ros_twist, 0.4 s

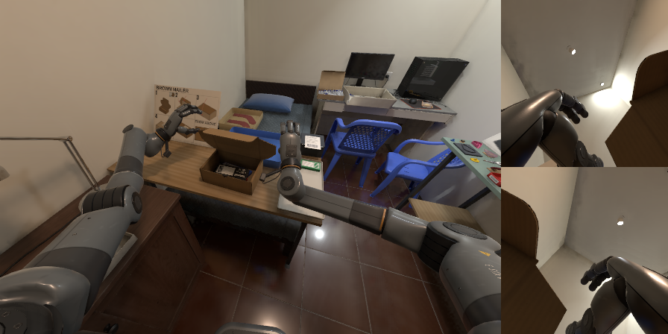R 694 -70 217, 96 -1 -28, 28 0 96, 66, tips 17 6 124, 27 88 125, 6 88 124, -16 88 121. L 788 300 217, 67 -69 -27, -18 19 -96, 66, tips 17 -6 124, 27 -88 125, 6 -88 124, -16 -88 121. Base. Head 5 42. Camera 133 8 555, 74 7 -67, 9 -100 0

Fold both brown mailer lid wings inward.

right_twist: {linear: {x: -0.025, y: 0.056, z: -0.010}, angular: {x: 0.01, y: -0.06, z: 0.00}}
right_gripper: {position: 0.066}
right_thumb: {thumb_x: 0.000, thumb_y: 0.000, thumb_z: 0.000}
right_index: {index_x: 0.000, index_y: 0.000, index_z: 0.000}
right_middle: {middle_x: 0.000, middle_y: 0.000, middle_z: 0.000}
right_ring: {ring_x: 0.000, ring_y: 0.000, ring_z: 0.000}
left_twist: {linear: {x: -0.045, y: -0.031, z: -0.009}, angular: {x: -0.02, y: -0.03, z: 0.00}}
left_gripper: {position: 0.066}
left_thumb: {thumb_x: 0.000, thumb_y: 0.000, thumb_z: 0.000}
left_index: {index_x: 0.000, index_y: 0.000, index_z: 0.000}
left_middle: {middle_x: 0.000, middle_y: 0.000, middle_z: 0.000}
left_ring: {ring_x: 0.000, ring_y: 0.000, ring_z: 0.000}
cmd_vel: {linear: {x: 0.000, y: 0.000}, angular: {z: 0.000}}
head: {pan: 0.00, tilt: 0.00}
